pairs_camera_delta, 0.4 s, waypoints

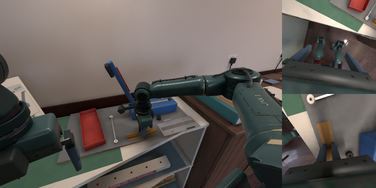R 5 172 551, -1 86 51, -31 -49 82, 16. L -183 157 223, 0 86 51, 87 -25 42, 110. Base. Camera 450, 0 -86 -51

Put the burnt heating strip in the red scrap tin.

R: position x=+0 y=-4 z=-2 grip=+10 | L: position x=+0 y=+0 z=+0 | base forward=+0 left=+0 turn_left=+0.0
